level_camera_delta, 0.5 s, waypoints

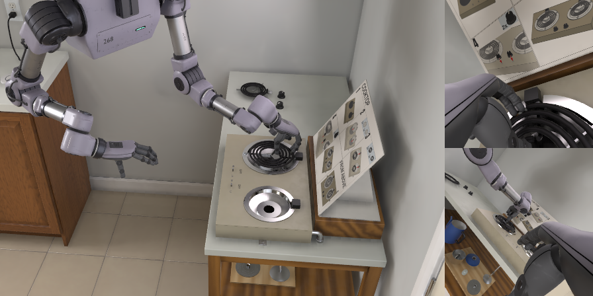R -263 1058 1273, 42 90 5, 86 -42 28, 96, tips 15 -12 123, 26 105 124, 5 106 125, -16 106 122, -40 102 103. L 247 1143 1472, 0 100 -1, -95 0 -32, 43, tips 9 -12 124, 22 -69 124, 5 -72 124, -12 -43 56, -28 -40 51. Base. Camera 1219, 1 61 79, 100 -1 0

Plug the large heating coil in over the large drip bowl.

R502500500500500500500t500500500i500500500m500500500r500500500l500500500 L493498501499501499485t508460490i499514496m500514496r500500500l500500501 B500500500
